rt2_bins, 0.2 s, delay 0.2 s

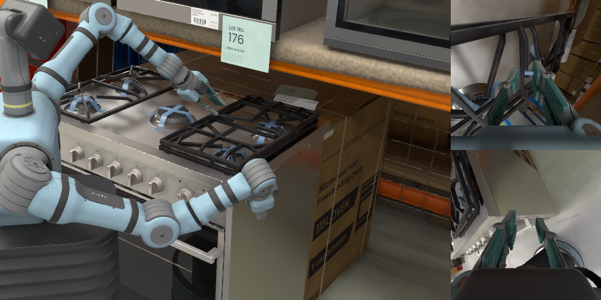R 571 -25 914, 20 64 -74, 19 -77 -61, 35. L 551 468 989, 66 29 -69, 50 51 70, 24. Camera 193 -1318 1719, 20 88 -44, 98 -20 4

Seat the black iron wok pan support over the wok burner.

0 127 154 134 154 117 131 181 133 132 123 123 132 127 205
